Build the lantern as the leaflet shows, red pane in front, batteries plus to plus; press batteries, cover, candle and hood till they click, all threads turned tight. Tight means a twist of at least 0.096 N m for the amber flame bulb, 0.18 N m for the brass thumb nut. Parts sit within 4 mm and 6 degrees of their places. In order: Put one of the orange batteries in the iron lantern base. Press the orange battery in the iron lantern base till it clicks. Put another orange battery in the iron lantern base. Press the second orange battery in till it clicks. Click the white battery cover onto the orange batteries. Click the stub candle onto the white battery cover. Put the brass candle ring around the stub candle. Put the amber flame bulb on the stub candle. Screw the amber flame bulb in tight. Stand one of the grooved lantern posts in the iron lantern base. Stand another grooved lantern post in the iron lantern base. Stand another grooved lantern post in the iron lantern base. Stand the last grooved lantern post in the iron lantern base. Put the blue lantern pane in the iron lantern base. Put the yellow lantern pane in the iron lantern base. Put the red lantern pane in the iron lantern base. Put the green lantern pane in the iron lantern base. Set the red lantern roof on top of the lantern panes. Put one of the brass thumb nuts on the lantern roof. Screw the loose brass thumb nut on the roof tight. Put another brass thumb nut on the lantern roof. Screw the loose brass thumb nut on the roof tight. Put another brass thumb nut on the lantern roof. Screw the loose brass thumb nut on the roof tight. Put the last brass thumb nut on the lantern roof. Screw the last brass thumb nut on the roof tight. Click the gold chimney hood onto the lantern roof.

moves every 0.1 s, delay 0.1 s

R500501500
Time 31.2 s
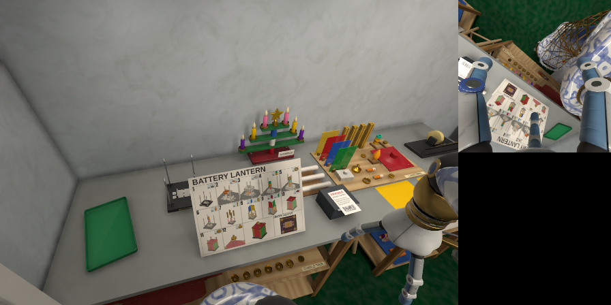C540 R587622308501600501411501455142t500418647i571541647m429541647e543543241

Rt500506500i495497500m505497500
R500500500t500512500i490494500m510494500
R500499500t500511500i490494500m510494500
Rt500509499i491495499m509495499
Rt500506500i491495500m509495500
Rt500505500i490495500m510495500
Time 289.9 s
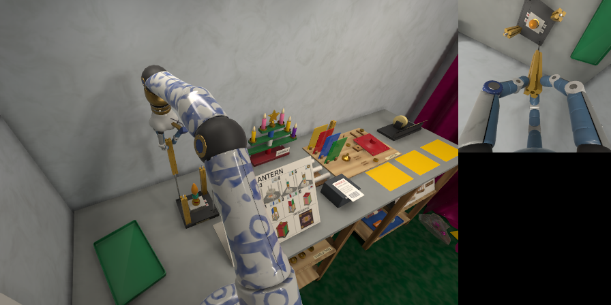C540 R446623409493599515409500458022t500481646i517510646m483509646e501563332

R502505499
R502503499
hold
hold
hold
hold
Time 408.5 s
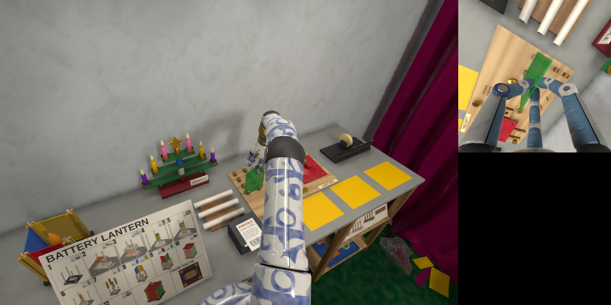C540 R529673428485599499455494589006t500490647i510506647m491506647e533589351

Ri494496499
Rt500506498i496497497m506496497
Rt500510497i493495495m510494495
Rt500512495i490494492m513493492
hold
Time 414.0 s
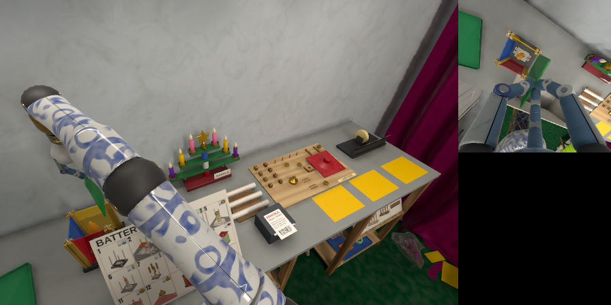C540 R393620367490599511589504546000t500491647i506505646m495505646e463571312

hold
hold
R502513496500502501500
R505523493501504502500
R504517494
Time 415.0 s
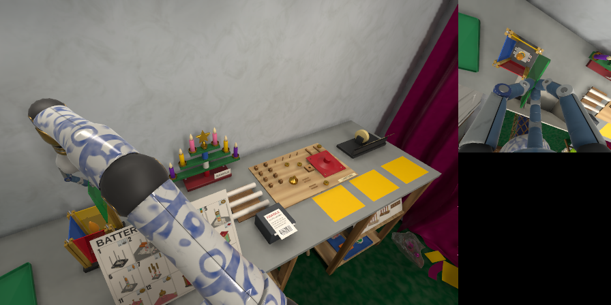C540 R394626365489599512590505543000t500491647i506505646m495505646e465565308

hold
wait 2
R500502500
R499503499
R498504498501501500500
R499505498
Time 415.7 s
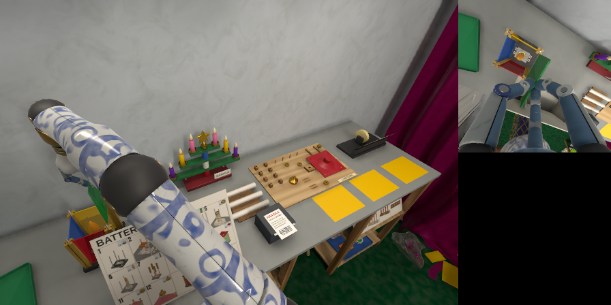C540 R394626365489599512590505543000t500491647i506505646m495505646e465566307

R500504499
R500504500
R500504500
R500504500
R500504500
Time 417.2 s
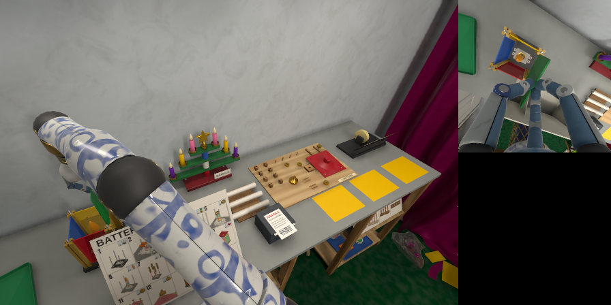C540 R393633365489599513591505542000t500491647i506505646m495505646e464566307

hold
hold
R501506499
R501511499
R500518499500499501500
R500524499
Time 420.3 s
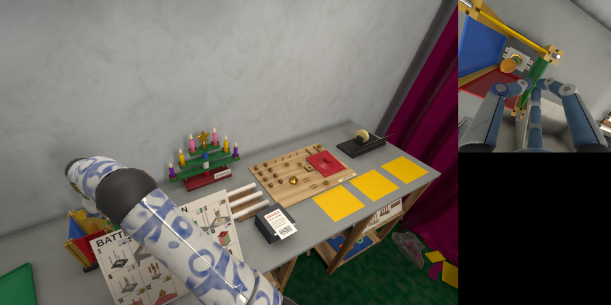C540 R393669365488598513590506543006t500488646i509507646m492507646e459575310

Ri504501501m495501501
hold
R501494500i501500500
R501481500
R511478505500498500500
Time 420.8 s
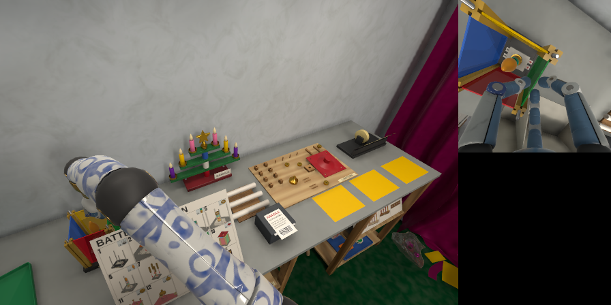C540 R393666365488598513590505543015t500484647i513508647m487508647e459575310

R528488513500495499500
R542499519500494498500t500494500i505503500m495503500
R547505521500493498500t500489500i510505500m490505500
R548507521500492498500t500487500i511506500m488506500
R549508522500492498500
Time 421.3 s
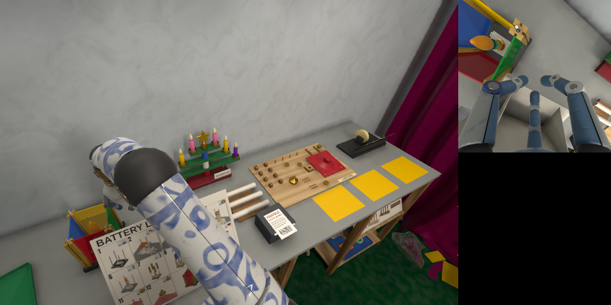C540 R411663373489599512586504552029t500477647i519511646m481511646e468566313

R548509522500492498500i505503500
R548509522500492498500
R548508522500492498500
R548508522500492499500
R548509521500493499500
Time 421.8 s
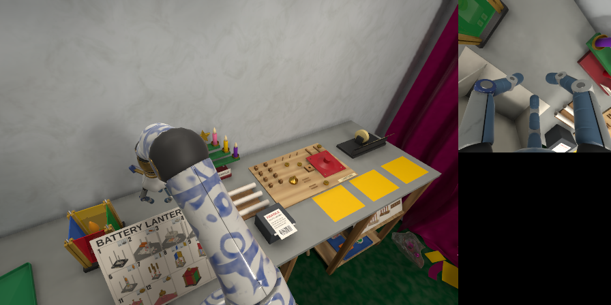C540 R439667386490599511576501565044t500470647i526515646m474515647e483561322

R548509522501493498500
R548508522501492498500
R548508521500492498500
R549509522500492498500
R548509522500492498500
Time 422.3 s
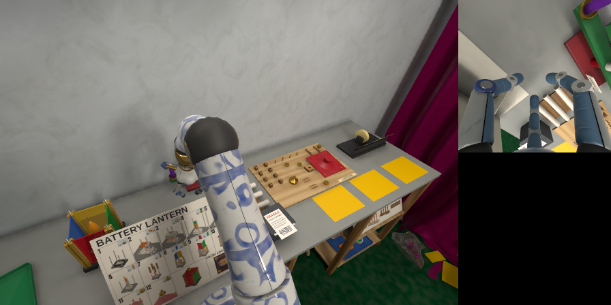C540 R463671397491599511567498574044t500470647i526515646m474515647e493562329

R548509522500492499500e528506516
R548508522501493499500e529507515
R548508521501493498500
R547509521500492498500
R547509522500492499500
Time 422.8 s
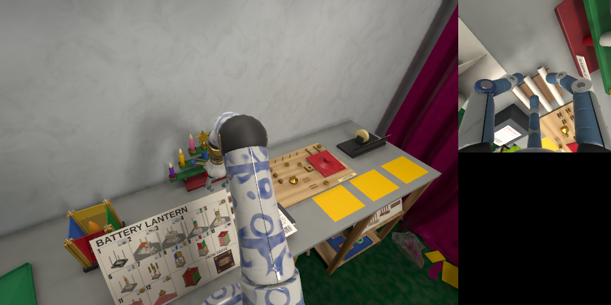C540 R489675409492599510555496583044t500470647i526515646m474515647e507566337

R548509522501492499500
R548508522501492498500
R548508522501493498500
R547509522501493498500
R548509522501492499500
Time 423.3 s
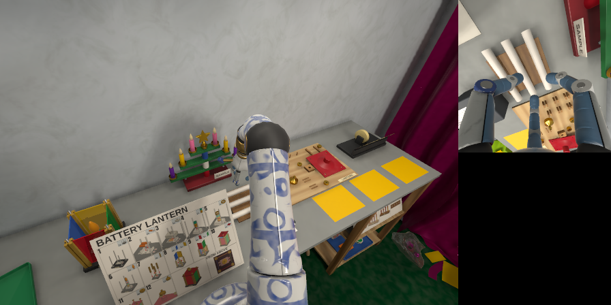C540 R514679421494599509542494590044t500470647i526515646m474515647e520574345

R548509522501492499500
R548509522501492498500
R541508519501493498500
R530506514501495499500
R517503508
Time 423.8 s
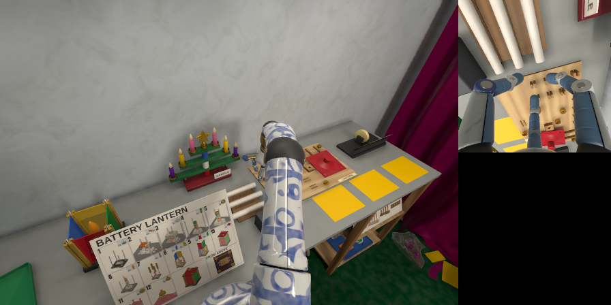C540 R538683432495599509529493595044t500470647i526515646m474515647e533589351

R506502503
R501501501
hold
hold
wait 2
R499501500
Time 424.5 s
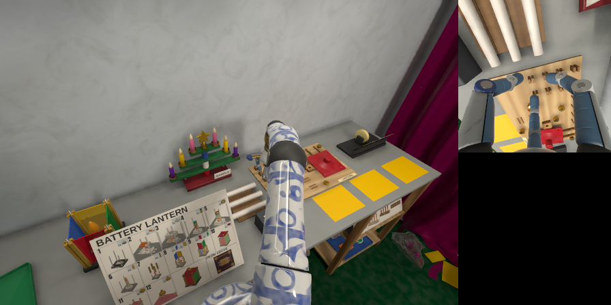C540 R541683434495599510528492596044t500470647i526515646m474515647e535593352

hold
hold
hold
B500499500
B500495500
B500488500
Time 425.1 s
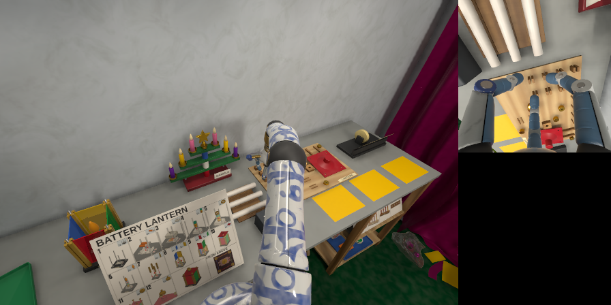C540 R541683434495599510528492596044t500470647i526515646m474515647e535593352

B499481500
B499475500
B499470500
B499465500
B499460500
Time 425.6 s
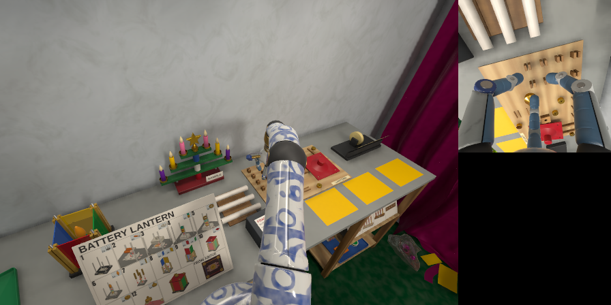C540 R541683434495599510528492596044t500470647i526515646m474515647e534593351

B499455500
B498451500
B498449500
B498447500
B498445500
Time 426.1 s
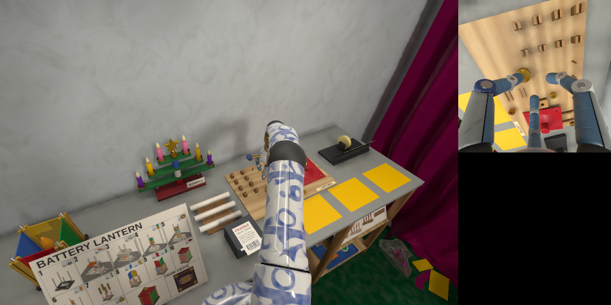C540 R541683434495599510528492596044t500470647i526515646m474515647e533593351

B498444500
B498444500
B498446500
B499447500
B499450500
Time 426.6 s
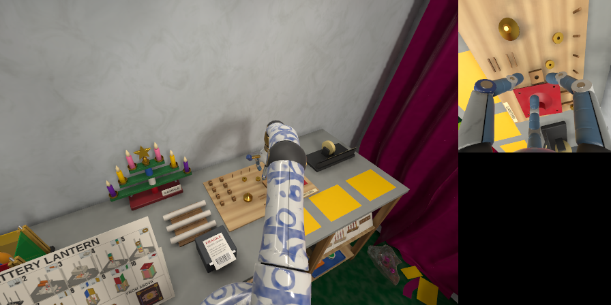C540 R541683434495599510528492596044t500470647i526515646m474515647e533593351

B498453500
B498457500
B499461500
B499466500
B499472500
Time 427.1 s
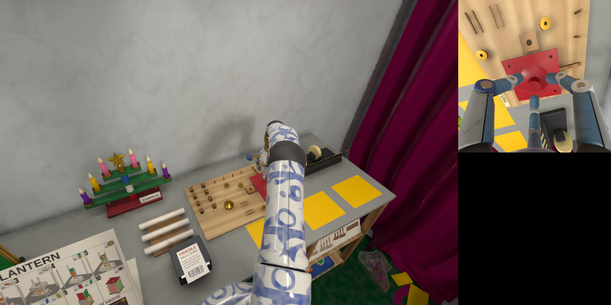C540 R541683434495599510528492596044t500470647i526515646m474515647e533593351

B499478500
B500484500
B500491500
hold
hold
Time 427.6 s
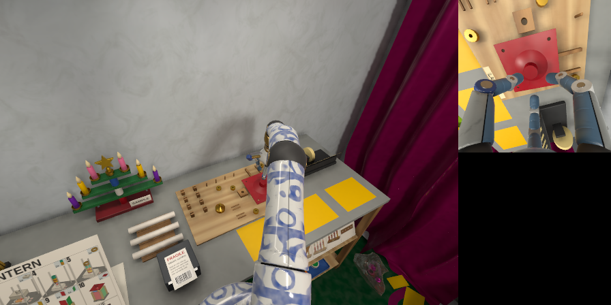C540 R541683434495599510528492596044t500470647i526515646m474515647e535593352

hold
hold
R500506499
R499509499
R500508499500501500500
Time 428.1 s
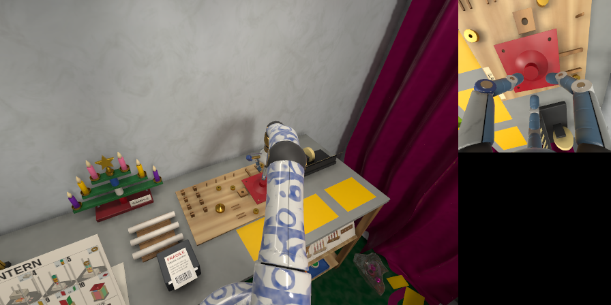C540 R541685434495599510528492596044t500470647i526515646m474515647e535593352

hold
R500501500
hold
hold
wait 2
R500514500
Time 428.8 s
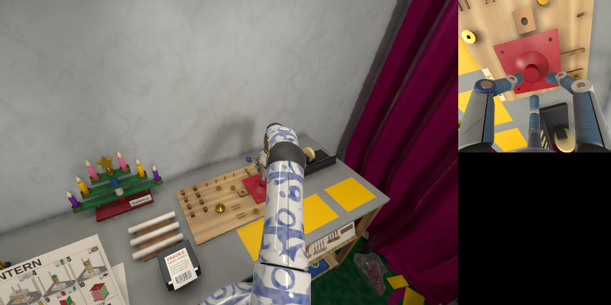C540 R541686433495599510529492595044t500470647i526515646m474515647e535594352

R500526499
R499530499501499500500
R499526500
R500519500
R500512500
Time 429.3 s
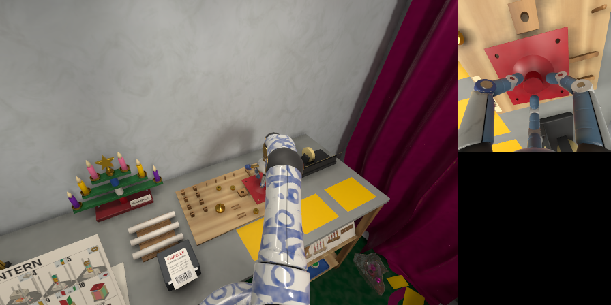C540 R540697433495599511528491596044t500470647i526515646m474515647e535600354

hold
hold
hold
Rt500503500i498499500m503499500
Rt500505500i496498500m505498500
Rt500505500
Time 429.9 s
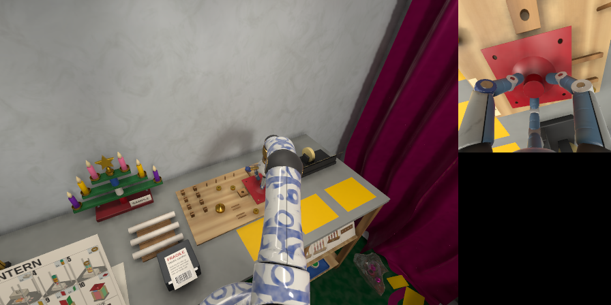C540 R540699433495599511528491596040t500473647i525514646m476514647e535601354

Rt500505500i496498500m504497500
Rt500501500i496498500m504497500
Ri496498500m500499500
Ri496498500
Rt500503499i498499499m504498498
Rt500507498i495497498m509495497
Rt500508497i493496497m511494496
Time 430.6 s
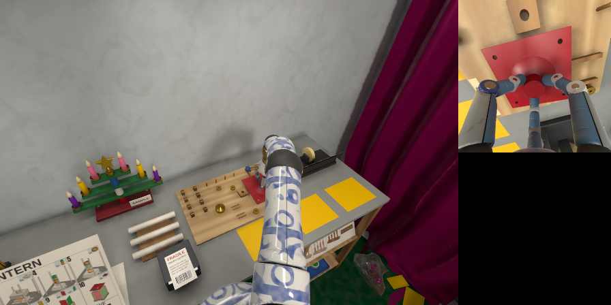C540 R540699433495599511528491596033t500475647i520512647m478512647e535601354

Ri493496497
R500501500m509495497
hold
hold
R494492498t500510496i489494494m512492494
R486482494t500512495i486492493m516490492
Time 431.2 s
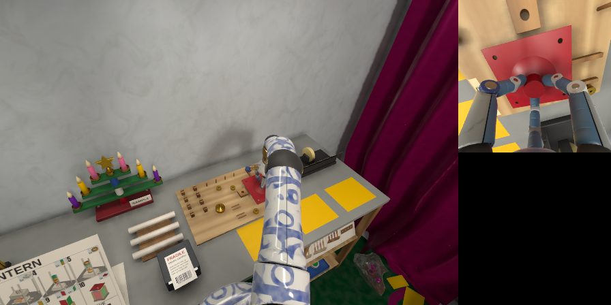C540 R540699433495599511528491596031t500476646i520512646m480513647e535601354

R472479488499501500500t500513495i484491492m517489491
R460481482
R453482480498500499500t500515494i483490491m519488490
R453482479t500517493i481489490m521487489
R453483480t500518492i480488489m522486488
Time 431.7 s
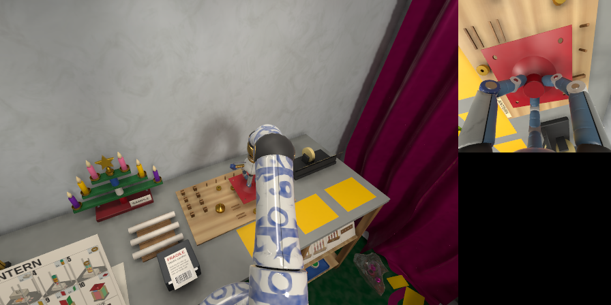C540 R522689425496599510529492595030t500476646i519511646m480512647e526586350

R453483480498501500500
R452483480
R452483480498500500500
R453482480
R454482480499500499500
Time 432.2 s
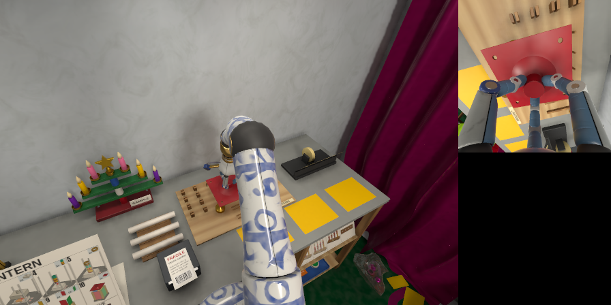C540 R496679414496600508529494595029t500477646i519511646m480512646e512573343

R454483480499500499500
R453483480498500500500
R453483480498500500500
R453483481
R453484480499500499500
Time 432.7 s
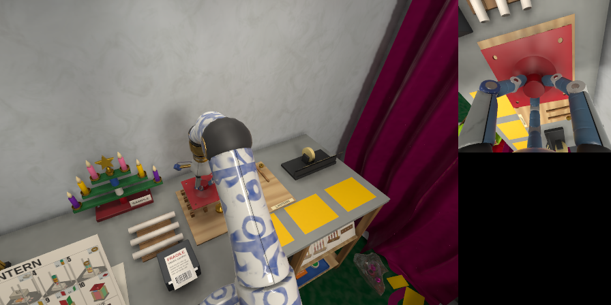C540 R471670403497600506529495596029t500477646i519511646m480512646e499566335

R452483480499501499500
R452483480498501500500
R453483480498500500500
R454483481
R453483480499500499500i480489489m521485488
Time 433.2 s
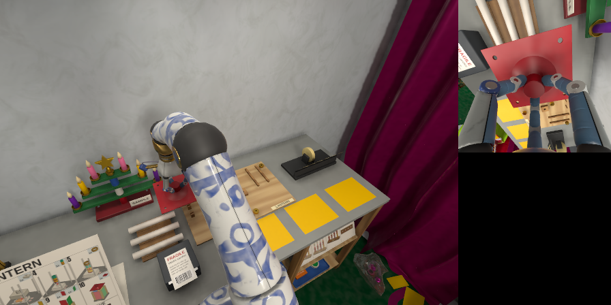C540 R443659391498600503530497595029t500477646i519511646m480512646e485564327

R453483480
R453484481499500500500
R453483481499500500500
R453484480
R452484480499500500500
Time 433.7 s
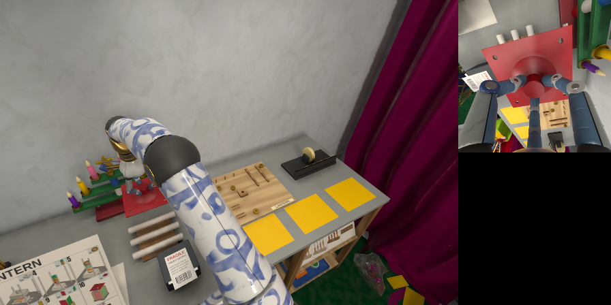C540 R420650381500600502530498595029t500477646i519511646m480512647e476568323

R455484481
R465488485499500500500
R477492490
R489497495
hold
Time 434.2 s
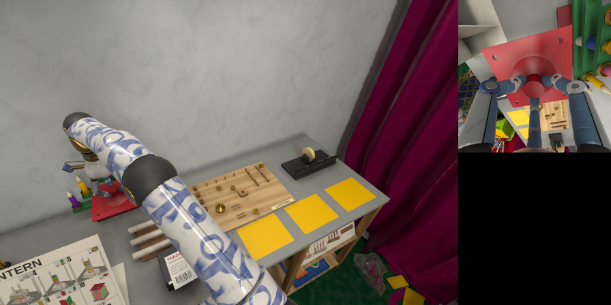C540 R402644373500600500530500595029t500477646i519511646m480512647e465578321

R500500500
R500500500
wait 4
R501500500
hold
hold
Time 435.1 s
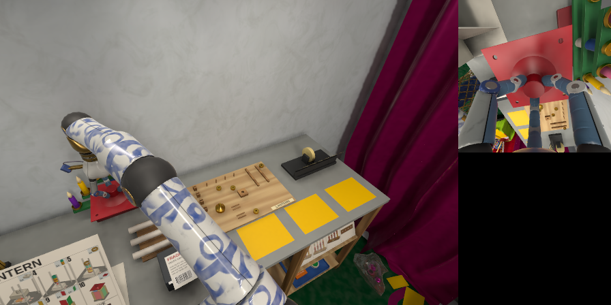C540 R402644373500600500530500595029t500477646i519511646m480512647e464578321

R501501500
hold
B500501500
R500500500 B500504500
B500509500
B500514500
B500518500
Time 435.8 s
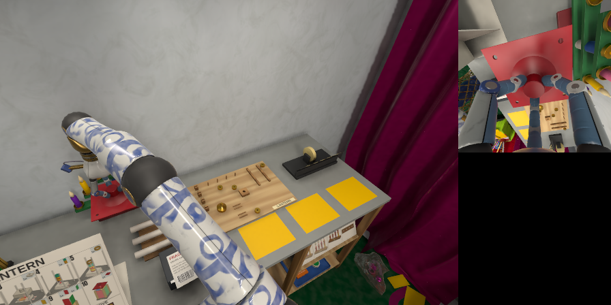C540 R402644373500600500530500595029t500477646i519511646m480512647e465578321

B500523500
B500528500
B500532501
B500535501
B500539500
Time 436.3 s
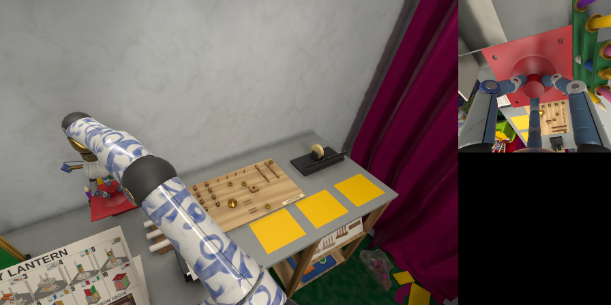C540 R402644373500600500530500595029t500477646i519511646m480512647e466578322

B500543500
B499546500
B499548501
B500549501
B500551500
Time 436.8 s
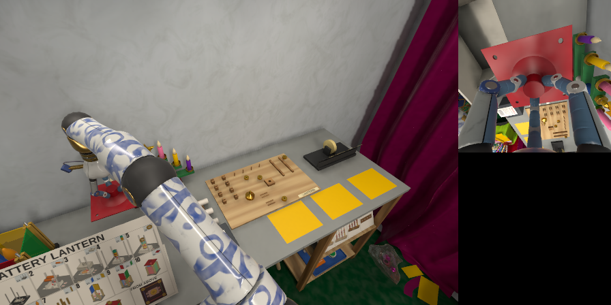C540 R402644373500600500530500595029t500477646i519511646m480512647e467578322

B500553500
B500554501
B500554501
B500554500
B500553500
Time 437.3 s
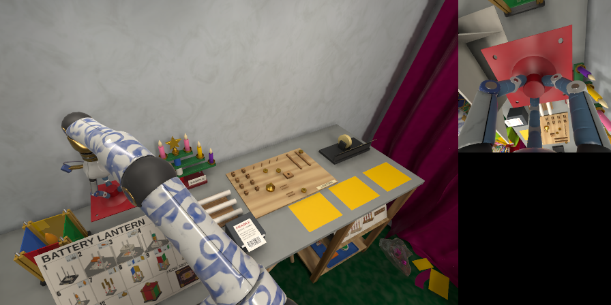C540 R402644373500600500530500595029t500477646i519511646m480512647e467578322

Ri481488489m520484488 B500552501
B499551501
B499549500
B500546500
B500544500
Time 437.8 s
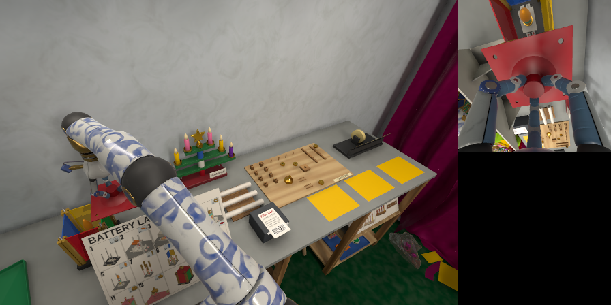C540 R402644373500600500530500595029t500476646i519511646m480511646e467578322

B500541501
B500538501
B500534500
B500530500
B500525500
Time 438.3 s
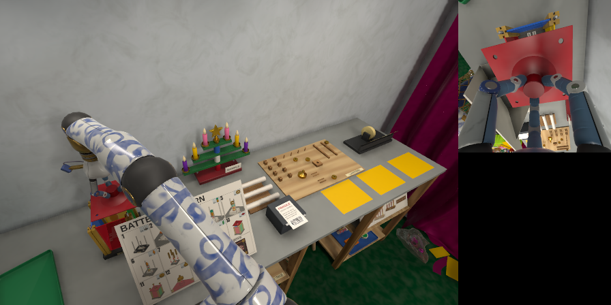C540 R402644373500600500530500595029t500476646i519511646m480511646e466578321

B500521500
B500516500
B500511500
B500507500
hold
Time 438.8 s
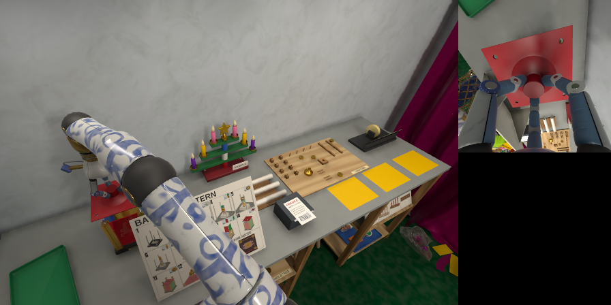C540 R402644373500600500530500595029t500476646i519511646m480511646e465578321

hold
hold
hold
hold
R502514504499500499500
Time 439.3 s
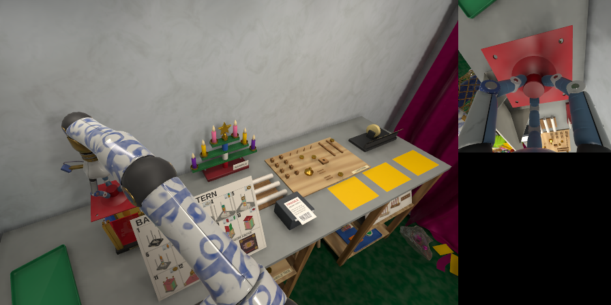C540 R402644373500600500530500595029t500476646i519511646m480511646e465578321

R503526507
R502521505
R502507501
hold
Rm521485487
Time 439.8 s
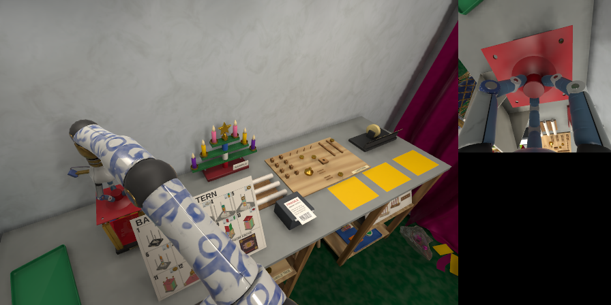C540 R403651375501600499530500595029t500476646i519511646m480511646e464581323

hold
R500500500
hold
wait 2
R500502500
R500503500499501500500
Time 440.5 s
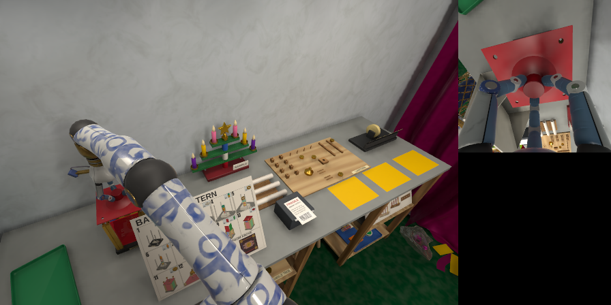C540 R403651375501600499530500595029t500476646i519511646m480511646e464581323

R500504499
R500505499
R500505499
R500505500
R500504500
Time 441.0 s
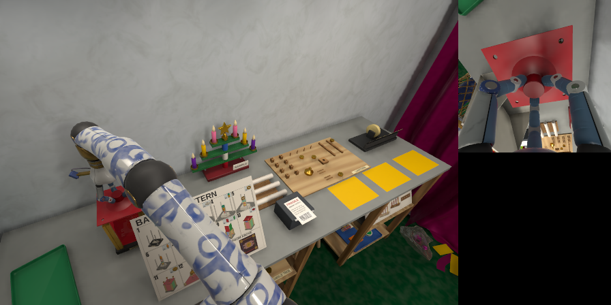C540 R402653375501600498531501595029t500476646i519511646m480511646e464582323

R500504500
R501504500
R501504500
R500500500
hold
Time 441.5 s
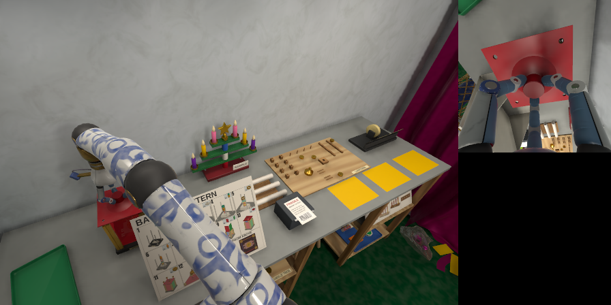C540 R402654375500600499531501595029t500476646i519511646m480511646e463582323

hold
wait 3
R501499500t499518492i482488490m521486488
R501498500
R501497500
R500497500
